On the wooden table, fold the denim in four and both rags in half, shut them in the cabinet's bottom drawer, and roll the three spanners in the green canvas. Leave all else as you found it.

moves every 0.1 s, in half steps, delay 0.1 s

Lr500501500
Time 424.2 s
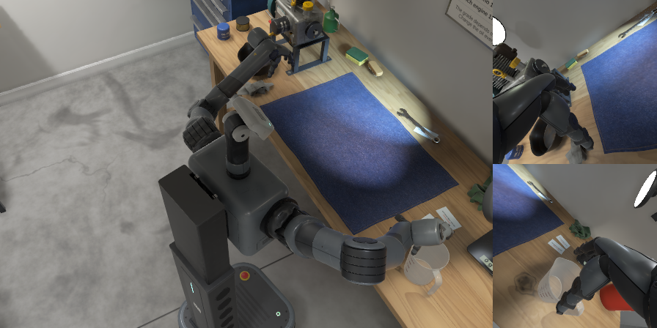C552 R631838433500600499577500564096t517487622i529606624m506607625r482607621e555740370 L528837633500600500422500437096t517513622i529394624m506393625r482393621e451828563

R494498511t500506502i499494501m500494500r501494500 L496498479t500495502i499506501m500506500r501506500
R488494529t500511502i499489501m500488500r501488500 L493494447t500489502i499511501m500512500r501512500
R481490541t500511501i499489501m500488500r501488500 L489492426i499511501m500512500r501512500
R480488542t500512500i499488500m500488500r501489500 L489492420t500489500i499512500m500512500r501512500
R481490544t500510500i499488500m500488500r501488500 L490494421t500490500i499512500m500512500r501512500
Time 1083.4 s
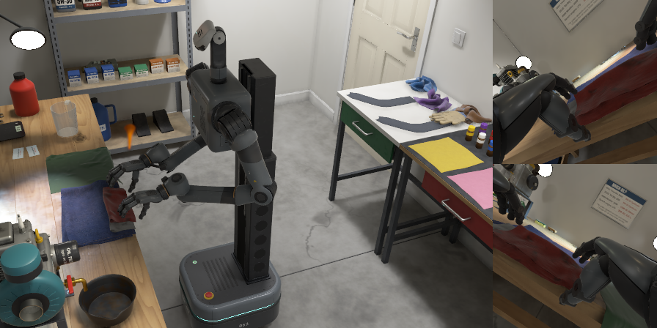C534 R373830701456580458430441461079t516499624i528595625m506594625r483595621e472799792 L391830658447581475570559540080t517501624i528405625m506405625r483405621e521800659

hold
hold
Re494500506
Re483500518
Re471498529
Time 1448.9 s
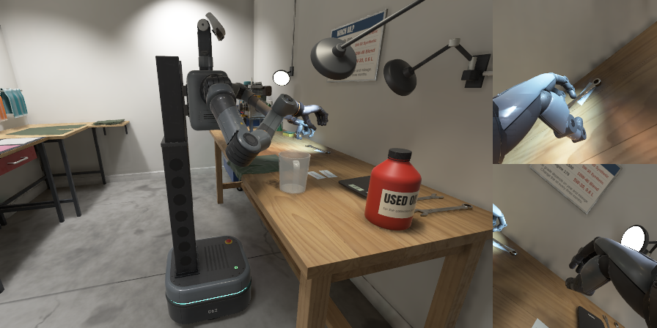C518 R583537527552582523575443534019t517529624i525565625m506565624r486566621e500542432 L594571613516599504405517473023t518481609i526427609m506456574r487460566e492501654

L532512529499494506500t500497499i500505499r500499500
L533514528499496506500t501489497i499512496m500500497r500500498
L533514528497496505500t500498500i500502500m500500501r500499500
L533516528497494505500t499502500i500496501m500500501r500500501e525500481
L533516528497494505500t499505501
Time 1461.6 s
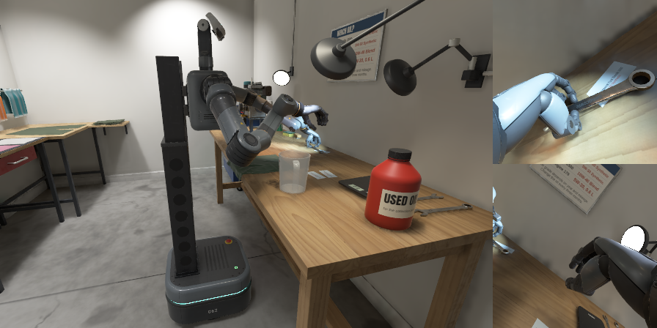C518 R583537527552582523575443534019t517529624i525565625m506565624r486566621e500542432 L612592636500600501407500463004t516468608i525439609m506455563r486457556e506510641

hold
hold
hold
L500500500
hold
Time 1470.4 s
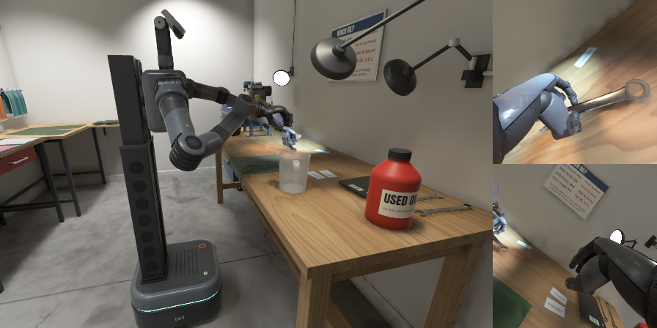C518 R543537516552582523575443533019t517529624i525565625m506565624r486566621e460542422 L572586623501600500406501466004t516470609i525444608m506455564r486458557e465507633

hold
hold
Lt505479487i499512494m500500499r500499499
hold
hold
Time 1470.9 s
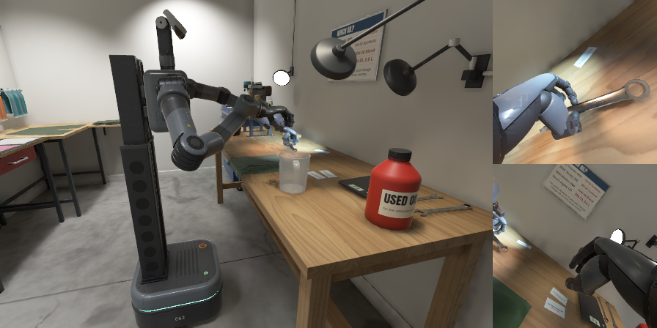C518 R543537517552582523575443534019t517529624i525565625m506565624r486566621e460542422 L572586623500600500406500466004t516470609i525444608m506455564r486457557e465507633

hold
L496496496
L486496479t505481488i499511495
L474496463500498500500t505482488i499510496
L469496454i499509496
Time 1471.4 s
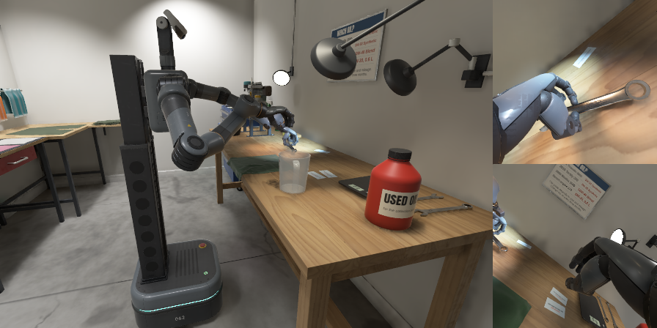C518 R544537517552582523575443534019t517529624i525565625m506565624r486566621e460542422 L571586620500600500406500466004t515470609i525444608m506455563r486457556e463507634

L469494454500498500500t505483489
L469494454i499509496
L468496453i499509497
L468496453499498502500t505484489
L468496453e498494504
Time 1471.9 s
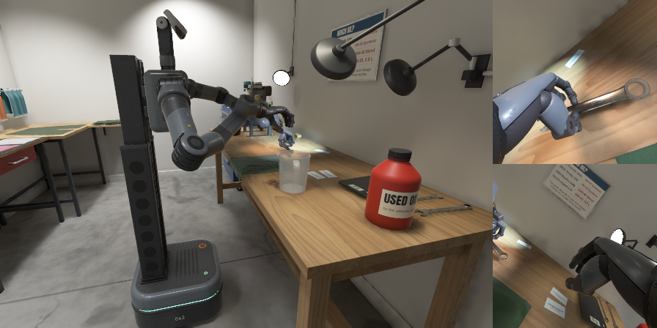C518 R544537517552582523575443534019t517529624i525565625m506565624r486566621e460542422 L562585607500600500406500465004t516470609i525444609m506455563r486457556e461507637

L469496454500498500500e499494502
L468496453e499498502
L461498452500498500500
L457500452
L455498451499496502500
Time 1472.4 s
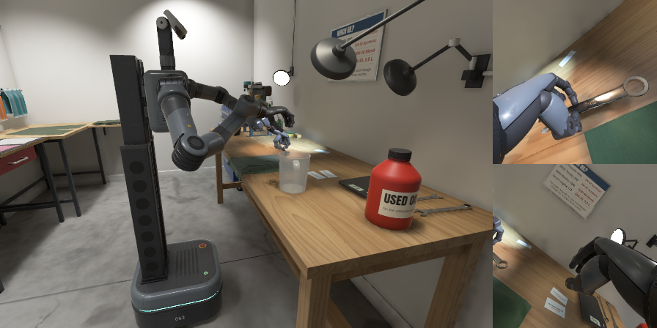C518 R544537517552582523575443534019t517529624i525565625m506565624r486566621e460542422 L554584596501600500407501463004t516470609i525443609m506455563r486457556e460507638

L452498452
L452500452500496500500
L452500452e502506496
L455500451500498500500e504502496
L455500451499498502500e505506494
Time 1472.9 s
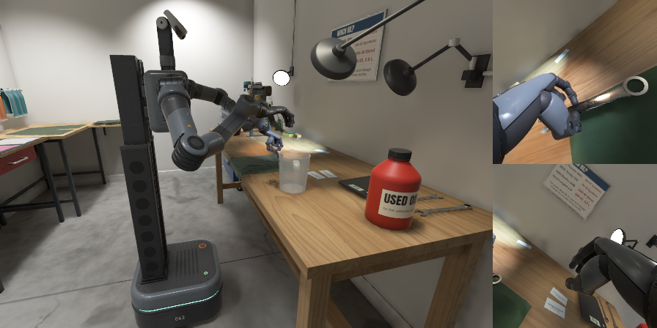C518 R544537517552582523575443534019t517529624i525565625m506565624r486566621e460542422 L541584583501600500408501460004t516470609i525443609m506455563r486457556e459509638

L452500452499496502500e506510492
L454500453500496500500e508514488
L454500453e512512486
L452500452500498500500
L452500452499496502500
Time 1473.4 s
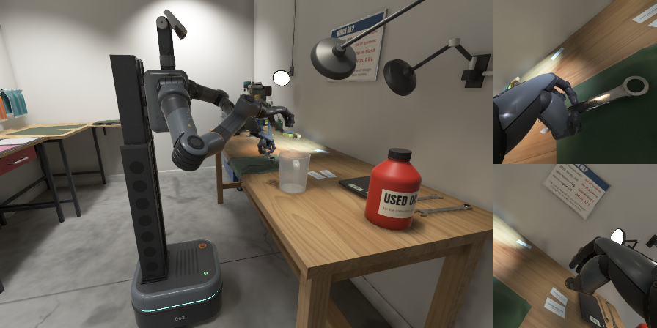C518 R544537517552582523575443534019t517529624i525565625m506565624r486566621e460542422 L528584570501600500409501458004t516470609i525443609m506455563r486457556e461511636

L453500450499496502500
L454500453500496500500
L455500455e514518476
L461502465e512512479
L471504477e509506487
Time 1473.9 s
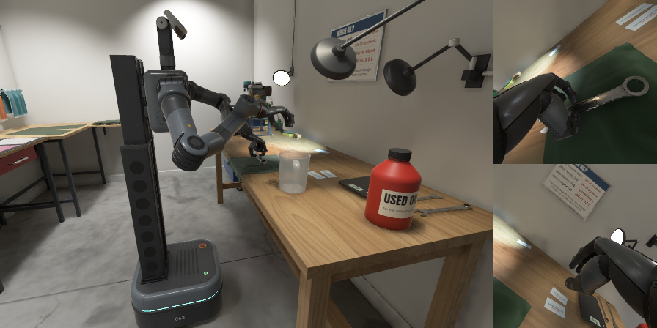C518 R544537517552582523575443534019t517529624i525565625m506565624r486566621e460542422 L515585556501600500411500455004t516470609i525443610m506455563r486457556e465517629

L475506483
L475506483
L473506482
L476504486i499508496
L485502490
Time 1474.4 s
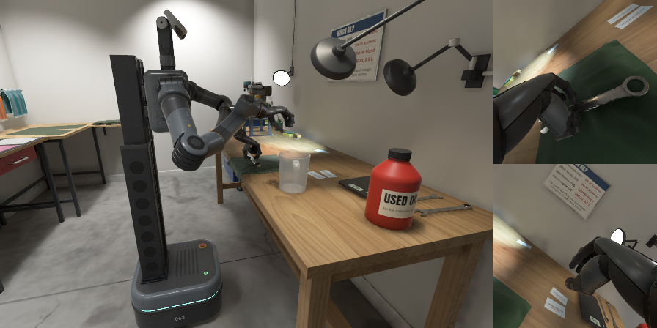C518 R544537517552582523575443534019t517529624i525565625m506565624r486566621e460542422 L508586552501600500411500455004t516470609i525443610m506455563r486457556e465520627

hold
hold
hold
L502504501
L504508502
